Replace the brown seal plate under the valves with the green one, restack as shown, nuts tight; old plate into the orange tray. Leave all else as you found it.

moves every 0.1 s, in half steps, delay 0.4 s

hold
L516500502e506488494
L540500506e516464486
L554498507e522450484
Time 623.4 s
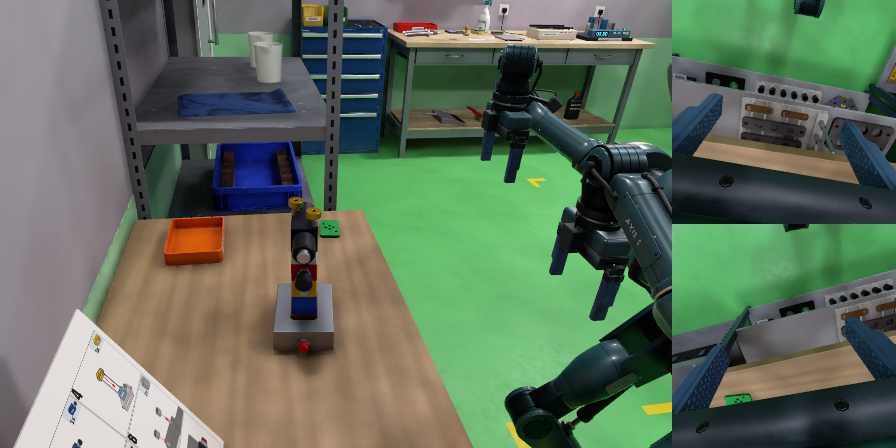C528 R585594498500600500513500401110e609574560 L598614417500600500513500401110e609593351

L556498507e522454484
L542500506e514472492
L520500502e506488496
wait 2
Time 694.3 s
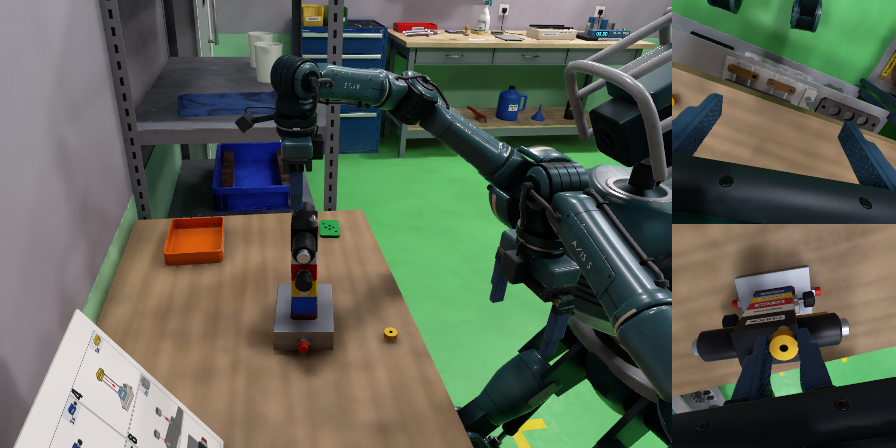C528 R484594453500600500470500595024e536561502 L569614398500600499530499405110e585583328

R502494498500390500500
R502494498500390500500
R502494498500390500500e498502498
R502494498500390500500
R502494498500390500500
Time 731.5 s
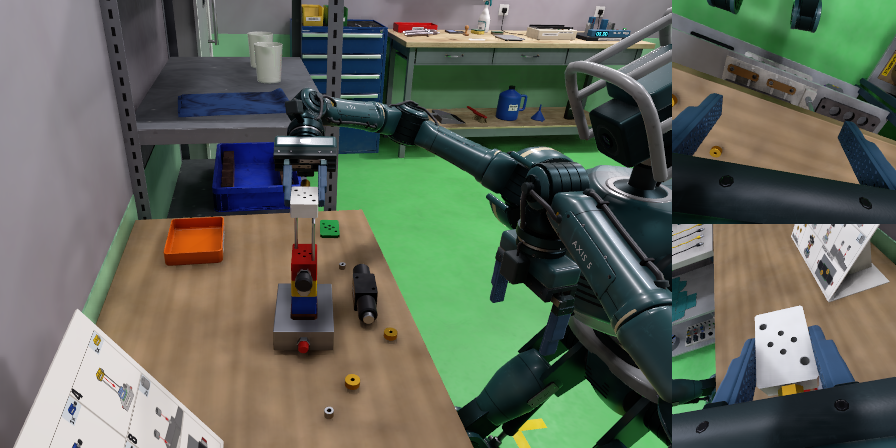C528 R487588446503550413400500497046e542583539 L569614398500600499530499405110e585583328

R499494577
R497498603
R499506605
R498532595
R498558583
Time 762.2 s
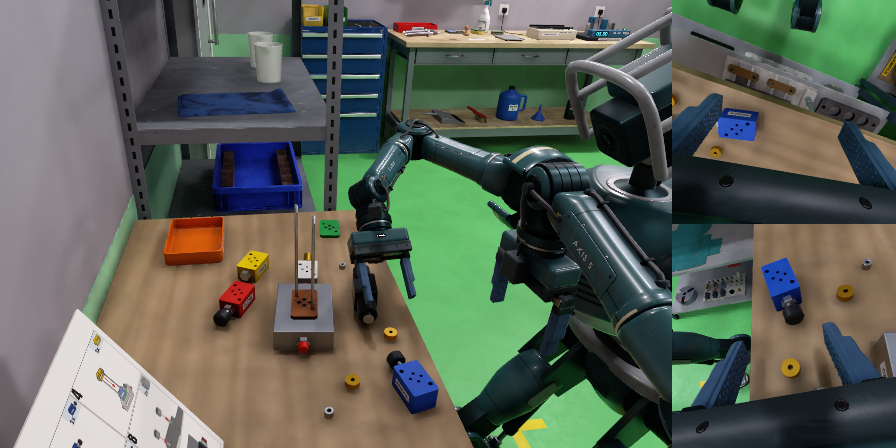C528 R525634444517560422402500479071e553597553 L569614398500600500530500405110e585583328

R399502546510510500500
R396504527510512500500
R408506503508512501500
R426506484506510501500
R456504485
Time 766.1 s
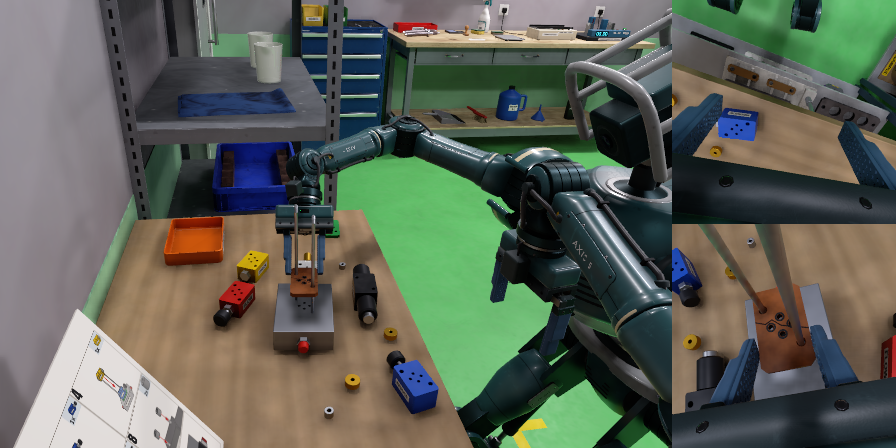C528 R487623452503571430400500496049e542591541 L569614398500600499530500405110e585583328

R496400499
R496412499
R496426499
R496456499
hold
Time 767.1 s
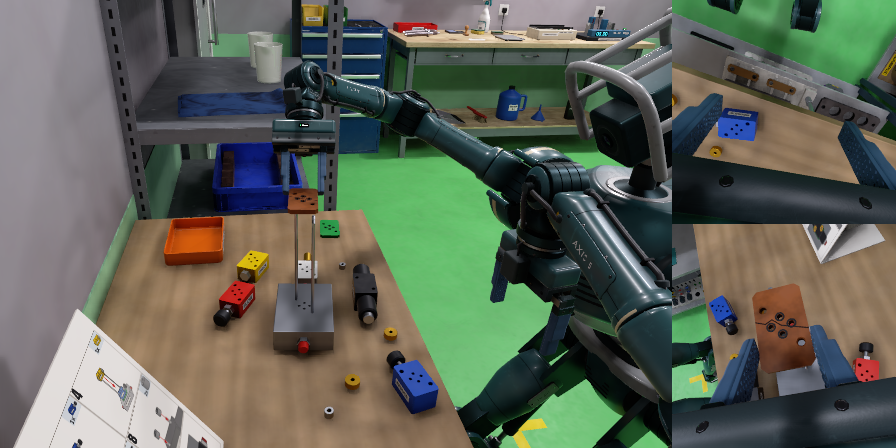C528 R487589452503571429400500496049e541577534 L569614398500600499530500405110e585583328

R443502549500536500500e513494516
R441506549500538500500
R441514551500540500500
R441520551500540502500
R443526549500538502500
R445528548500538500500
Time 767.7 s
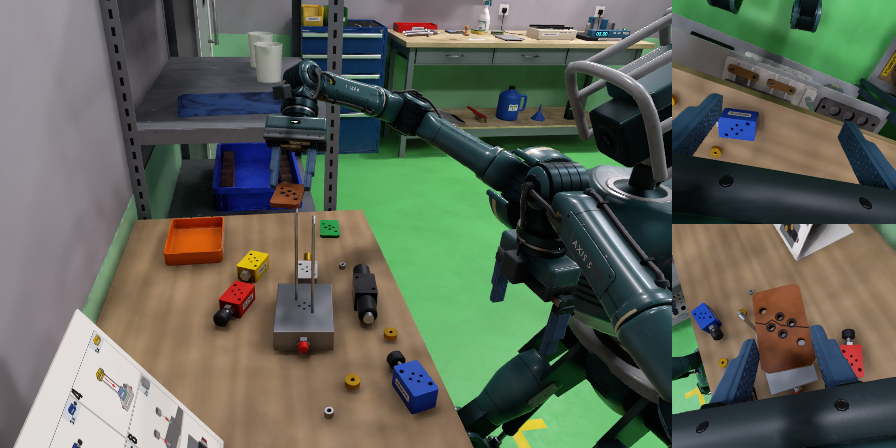C528 R477589460489571430401500517049e543576537 L569614398500600499530500405110e585583328

R447534550500540500500
R447536550500540500500
R450538546500538502500
R452540545500538500500
R454544545500538500500
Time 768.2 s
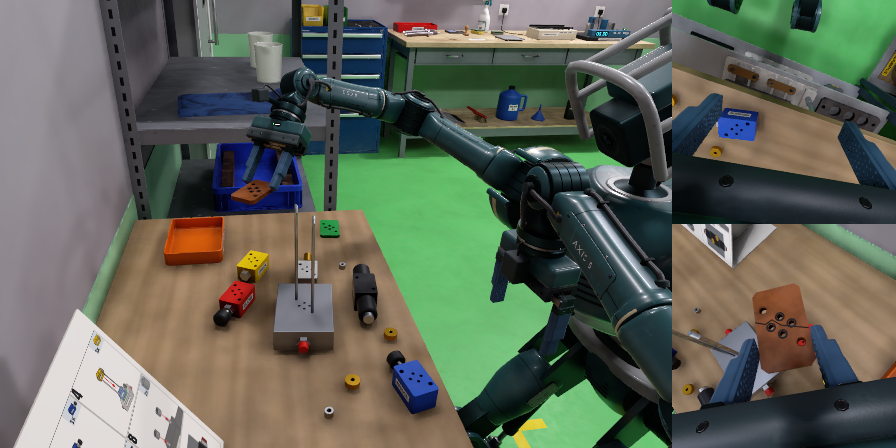C528 R461596475462571440416501554049e545579541 L569614398500600500530500405110e585583328

R454544545500538500500e498498498
R454544545500538500500
R454544545502540502500
R456548545502540502500
R458548546500538500500
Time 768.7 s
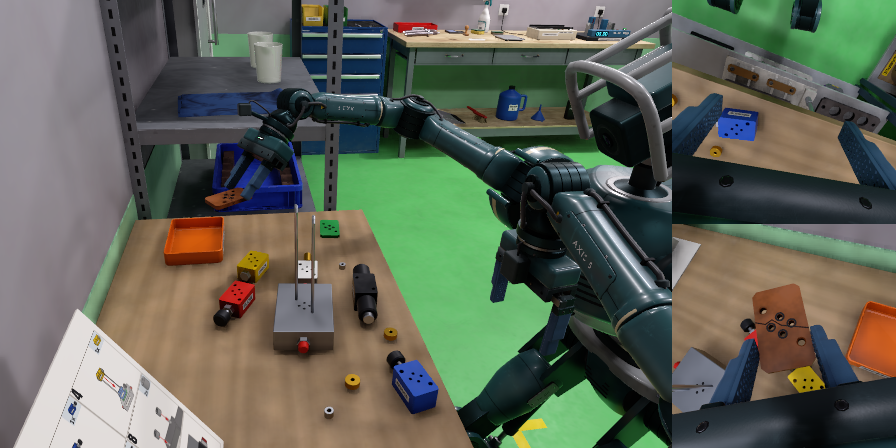C528 R449607486446571455437501578049e545581542 L569614398500600499530500405110e585583328

R458546546500538500500
R456544545500538500500
R456544545500538500500e474516471
R458544546500540500500
R458544548502540500500
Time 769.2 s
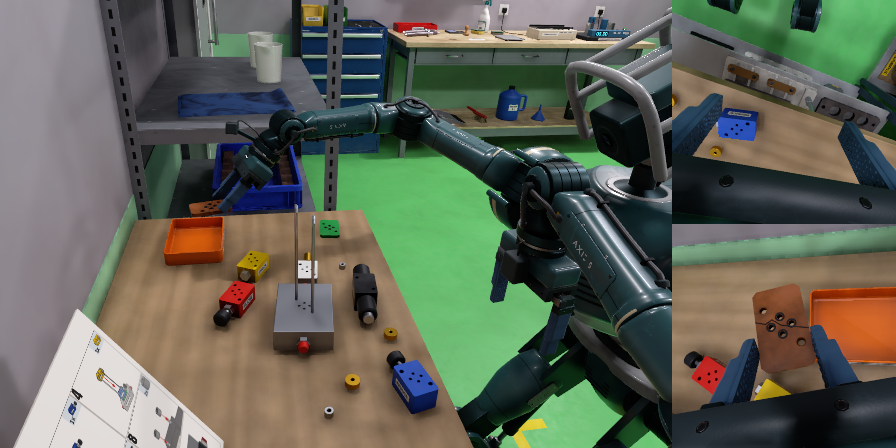C528 R435620500432571480473501596049e542582539 L569614398500600499530500405110e585583328

R458542548502538500500
R460538546500536500500
R462532542500534500500
R478518525502520500500
R492506509
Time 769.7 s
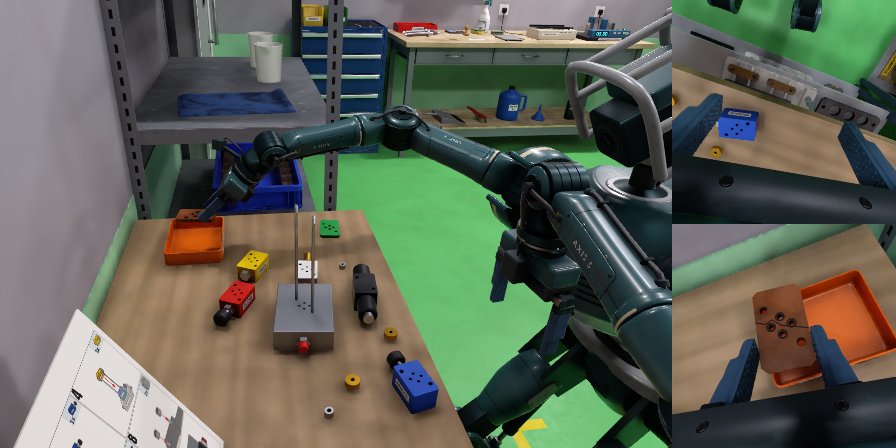C528 R425631511430571503505500600049e534586528 L569614398500600499530500405110e585583328

hold
hold
R502528500
R503556505500500502500
R503572505e500538510
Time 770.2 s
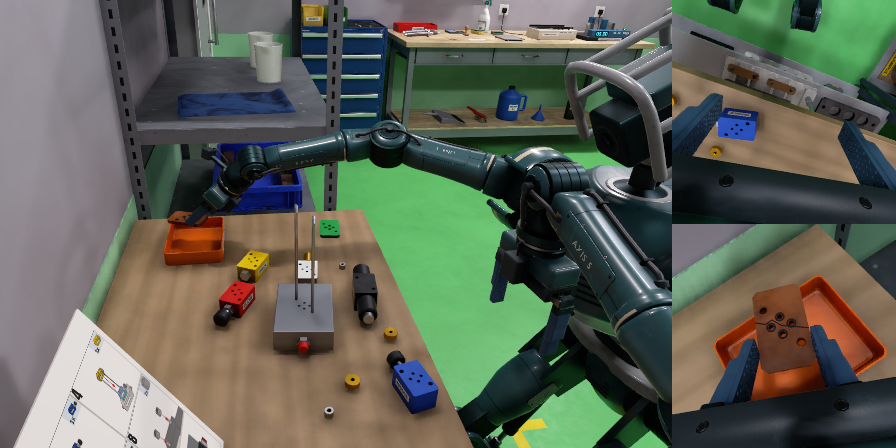C528 R419637518432571517524500597049e530590520 L569614398500600499530499405110e585583328

R502564500e498534502
R502548500e494526497
R500530500
R500516500
hold
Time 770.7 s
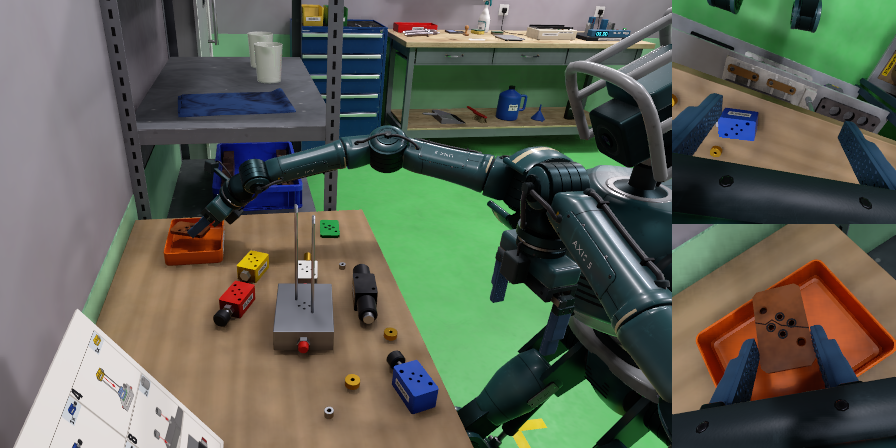C528 R419648519431571517524500597049e530597521 L569614398500600499530500405110e585583328

hold
hold
R500502500500500498514
R500502500500500498513
R500500500
hold
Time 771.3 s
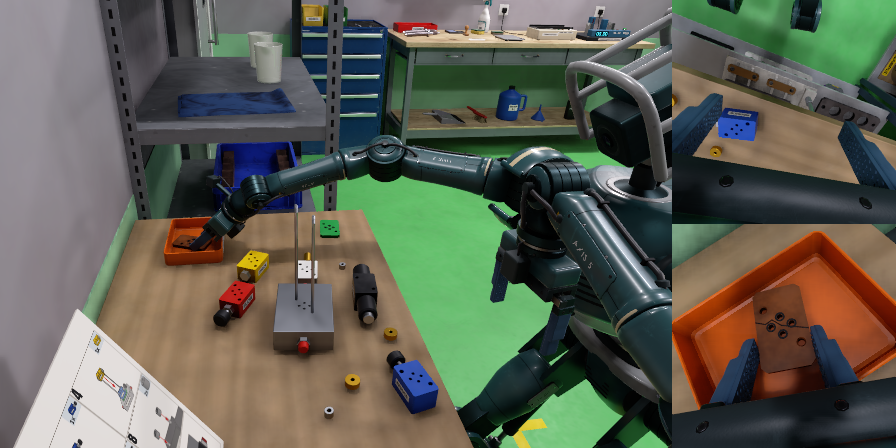C528 R419654519431570517524500597049e529599521 L569614398500600499530500405110e585583328

R500492500
R502470500
R506442501500498500500
R523428506500496500500
R544432514500494500500
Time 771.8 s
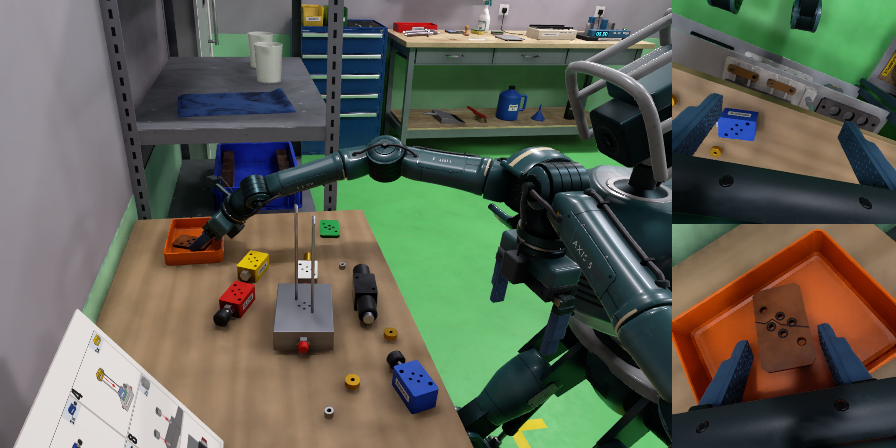C528 R419653519432571517524500597062e529599521 L569614398500600499530500405110e585583328

R572446520500492500500
R591462523500492500500e574484604
R601478527498492500500
R605486528498492500540
R605494528500492500540
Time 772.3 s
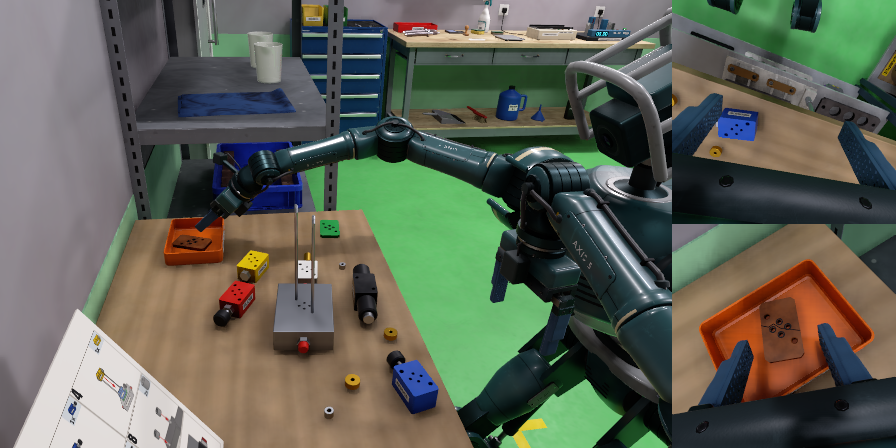C528 R428637521431571514520500598062e538588535 L569614398500600500530500405110e585583328

R603500527500492500539
R605506528500492498500
R607508528500492498500
R605508528500492500500
R605510528498492500500
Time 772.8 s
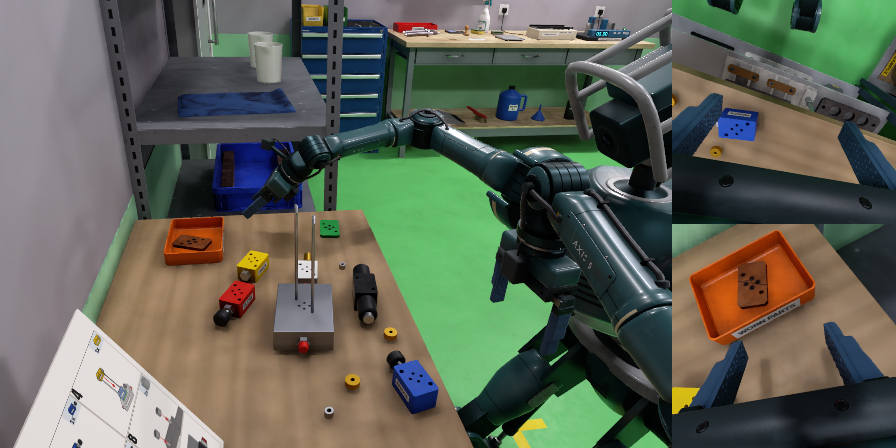C528 R458634529429570508512500599086e561594558 L569614398500600500530500405110e585583328

R605510530498492498500e606576520
R605510530500492498500
R605510528500490500500
R605510528500492498500e609562488
R597508526500492498500e599556478
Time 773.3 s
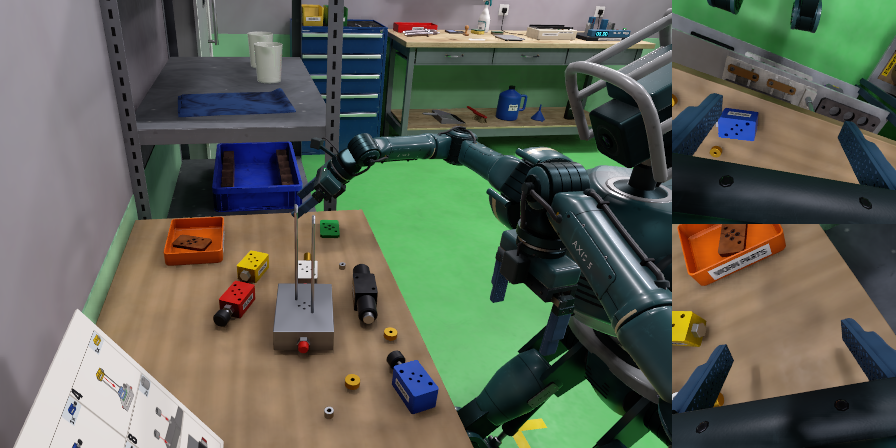C528 R484636536429570504505500600103e588611569 L569614398500600500530500405110e585583328

R582506522
R550502514500496500500
hold
hold
hold
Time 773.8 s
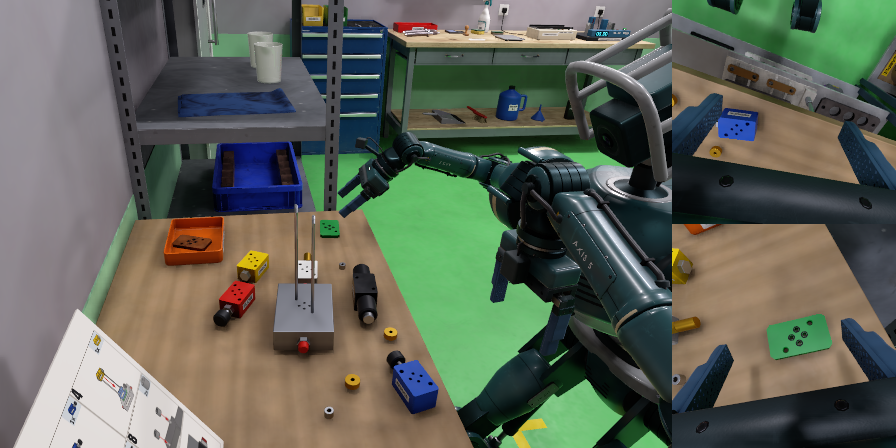C528 R509638542429570498498500600103e615627565 L569614398500600500530500405110e585583328

R485528504
R470554507
R463570506e483502503
R463568504e479504503
R471552501e481500503
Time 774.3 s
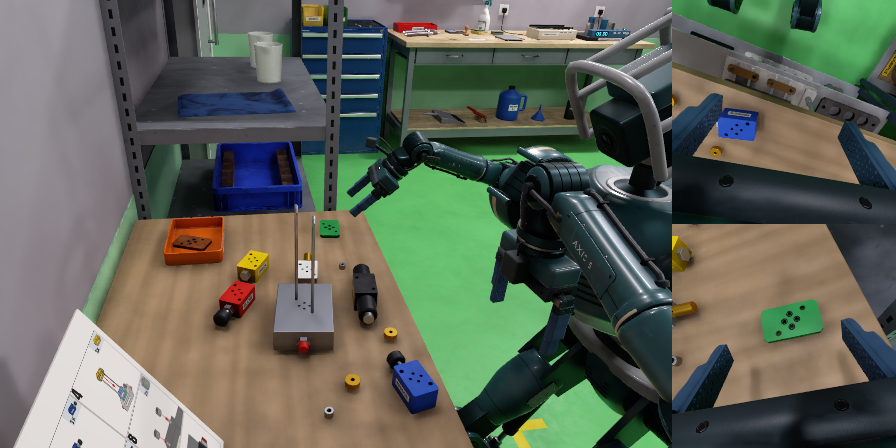C528 R511640543429570498497500600103e617627564 L570614398500600500530500405110e585583328

R482536501e488498502
R492518499e494500501
Re498500500
R500500500
R500500500500500500460
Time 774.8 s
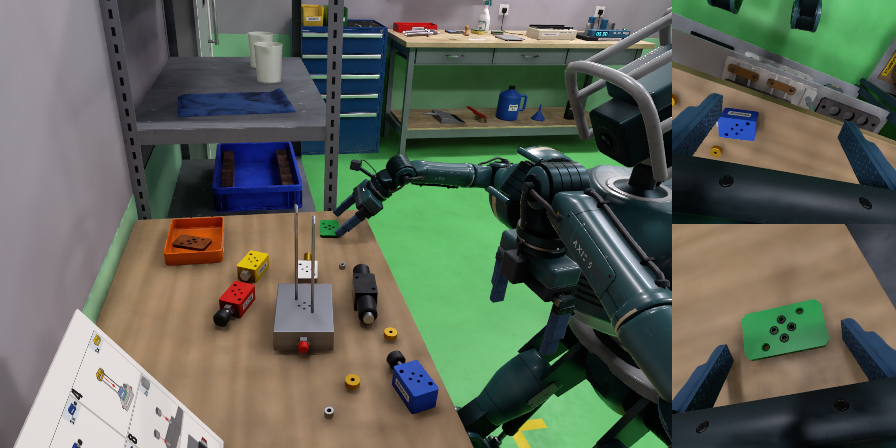C528 R502656544429571498497500600103e613627565 L569614398500600499530500405110e585583328

R500500500500500500460
R500500500500500500460
R500500500500500500460
R500500500500500500460
R500500500500500500490
R500500500500500500490
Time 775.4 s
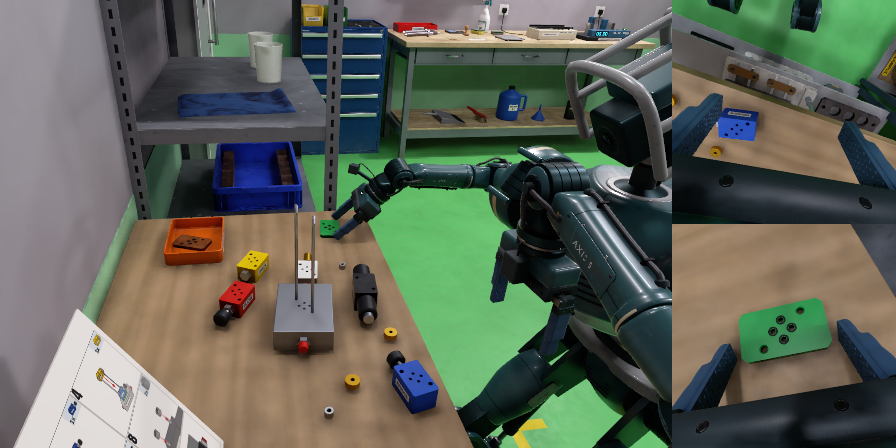C528 R502656544429570498497500600087e613627565 L569614398500600499530500405110e585583328

R500500500500500500490
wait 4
R500478498
R501454494
R501430472e475490506
R500418449e458488507
R499414431
R499418421
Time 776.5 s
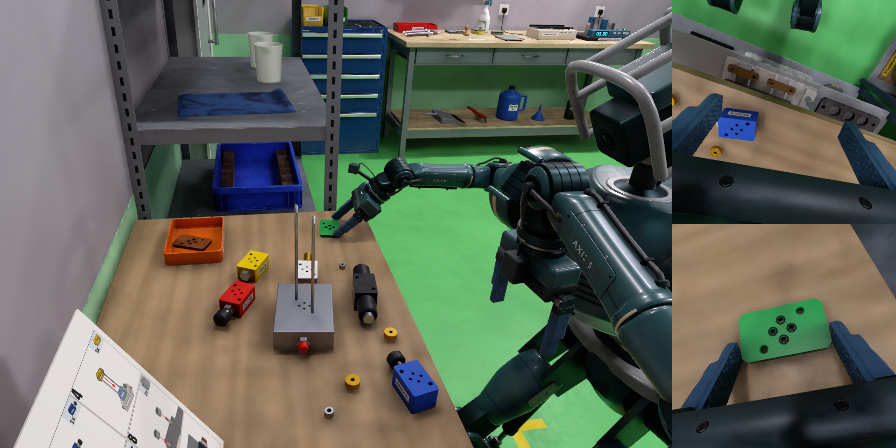C528 R502653544429570498497500600083e612626566 L569614398500600499530499405110e585583328

R500424415
R500428413
R501432411
R501434411500498498500
R501432409
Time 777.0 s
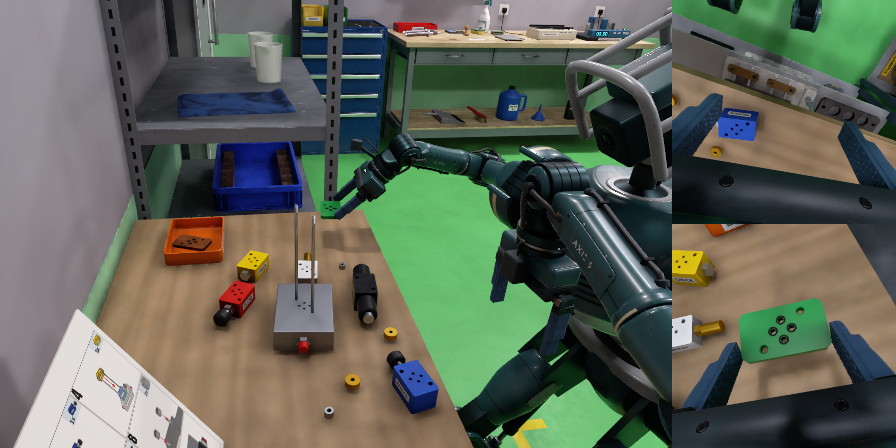C528 R502630526429570498497500600083e597618569 L569614398500600499530499405110e585583328

R501432411
R499434411
R499434409e425406453
R501432411
R500430413
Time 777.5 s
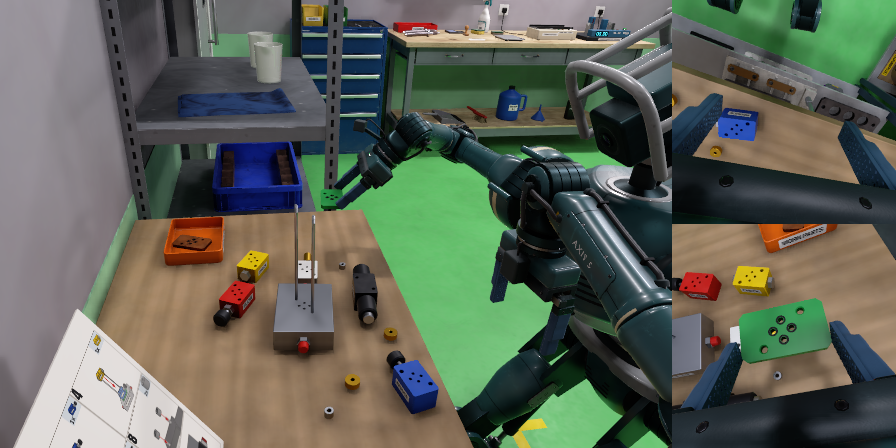C528 R502613504430571498497500600083e573599565 L569614398500600499530499405110e585583328

R499434419
R499442431
R501466460
hold
hold
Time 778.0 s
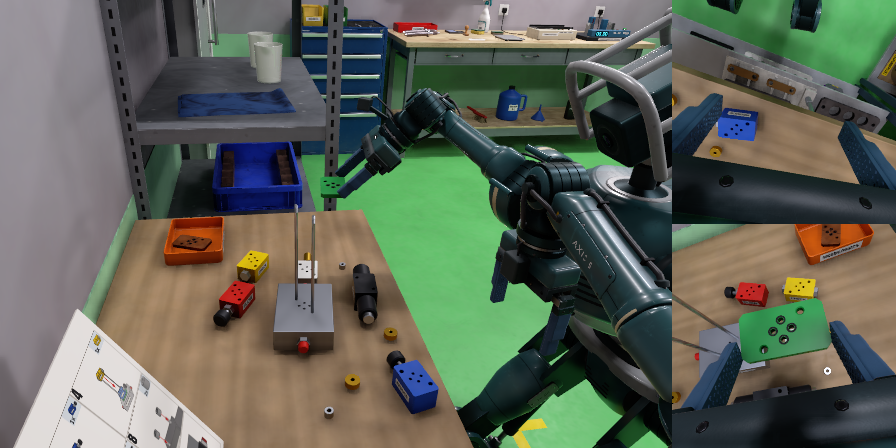C528 R502593478430571498497500600083e556575550 L569614398500600499530499405110e585583328

hold
hold
hold
R486486473
R471472444
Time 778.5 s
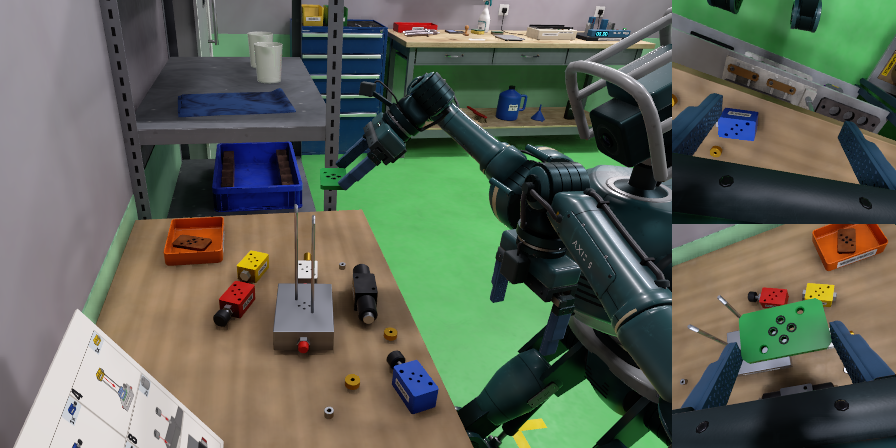C528 R503589473429571497496500600083e554570545 L569614398500600499530500405110e585583328

R459472418e466452425
R456480412e467456419
R460502422e469474428
R468522436
R480530462
R492528485498500502500
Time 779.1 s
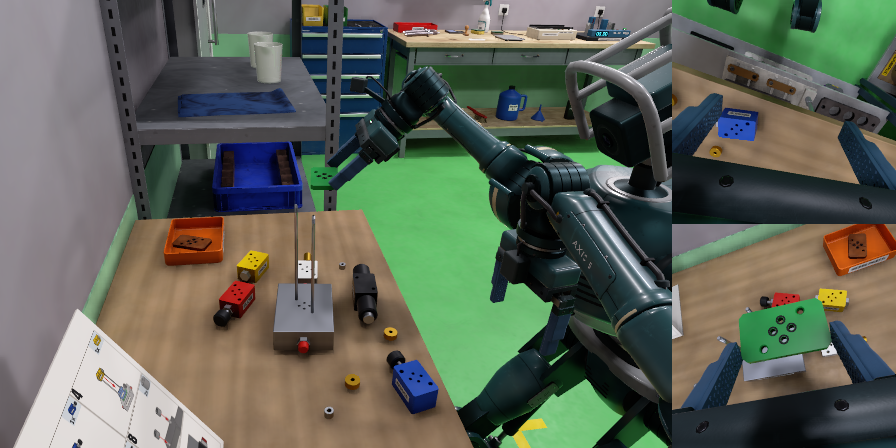C528 R496584460430571498497500600083e547562531 L569614398500600499530499405110e585583328

R500522498
R500518500
R500516500
R500514500
R500512500
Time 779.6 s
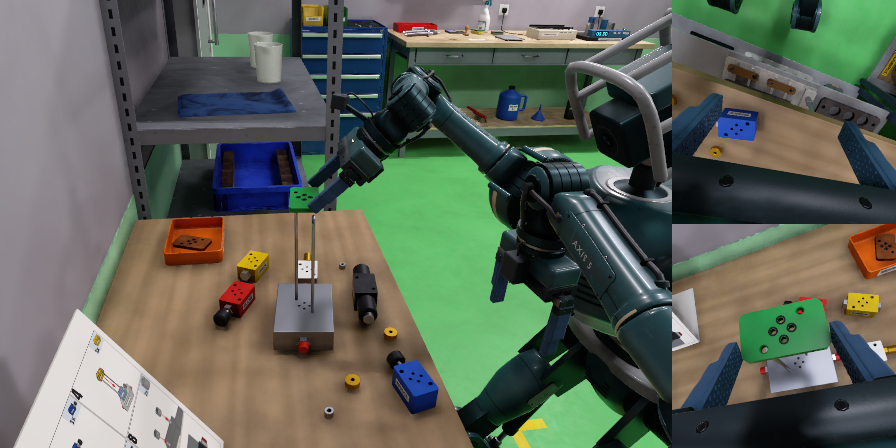C528 R490589448429571497497500600083e542562523 L569614398500600499530499405110e585583328

R500510500
hold
R500502500
hold
hold
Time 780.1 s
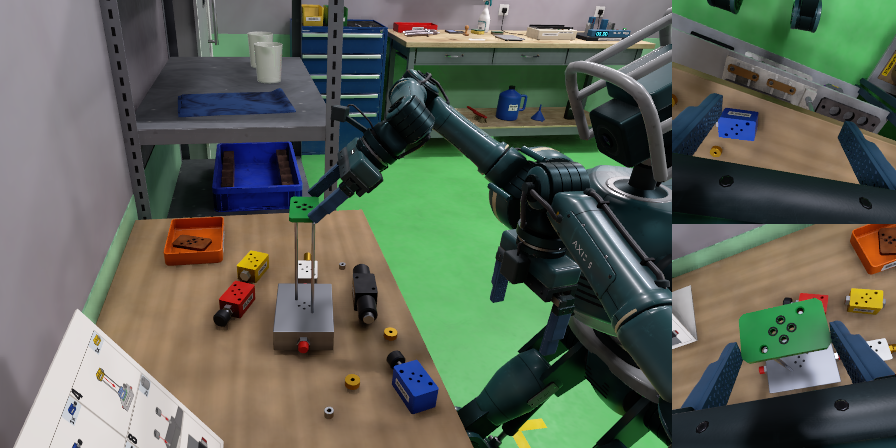C528 R490593448429571497497501600083e542563523 L569614398500600499530500405110e585583328

R502526500
R502554500
R500574500
R500578500e488522502
R500580500e488522500
R500580500e486526498
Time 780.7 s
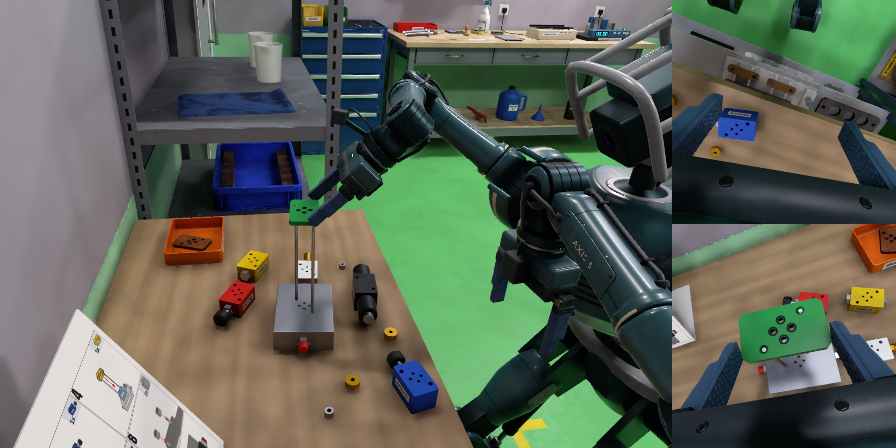C528 R490599448429570498497500600083e540565524 L569614398500600500530500405110e585583328

R500580500500500498500
R500578500
R500580500
R500578500
R500572500e487528494
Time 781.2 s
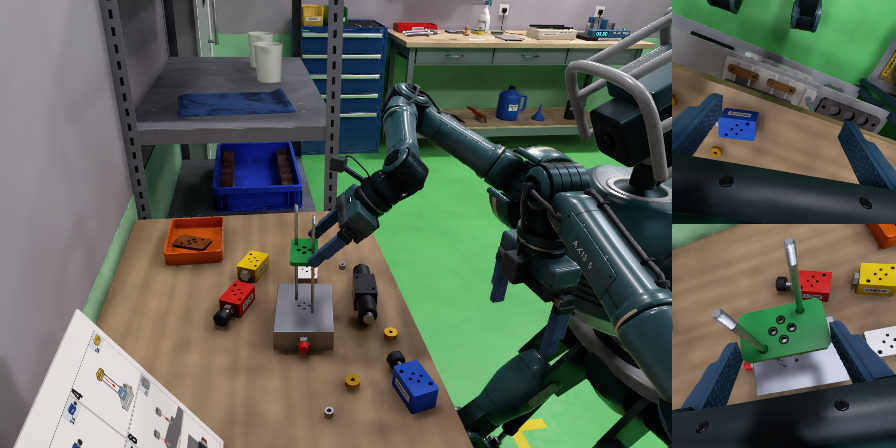C528 R490621448429571498497500600083e537572524 L569614398500600499530500405110e585583328

R500564500e489520492
R500546500
R500528500
R500514500
hold
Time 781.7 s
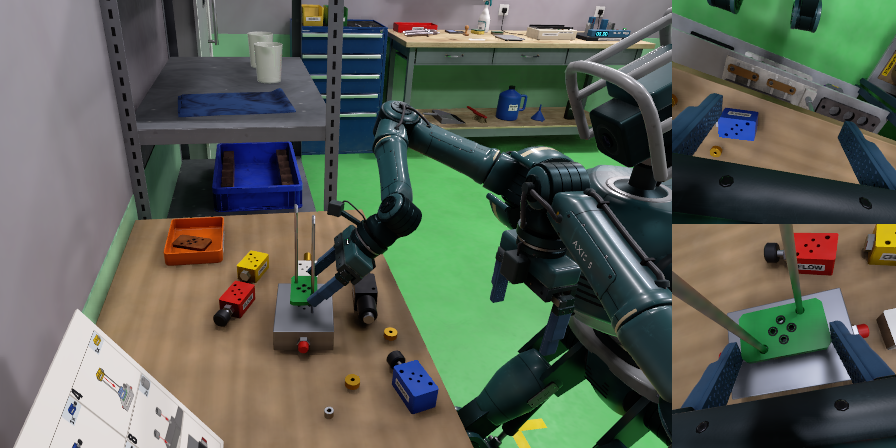C528 R489641448429571498497500600083e533581521 L569614398500600499530500405110e585583328

hold
R500504500
R500502500
hold
R500500500498500500520
hold
